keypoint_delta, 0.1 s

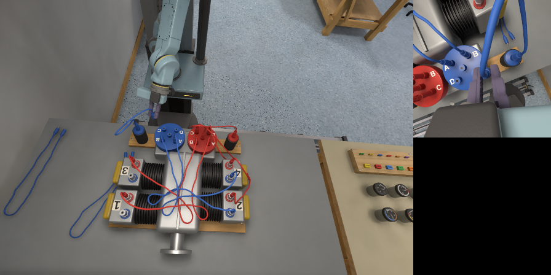R -135 647 429, -20 77 -60, -96 -3 28, 13. Base. Camera 883, 9 88 46, 99 -10 0

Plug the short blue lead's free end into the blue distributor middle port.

R549511479476492497501494493 B500500500
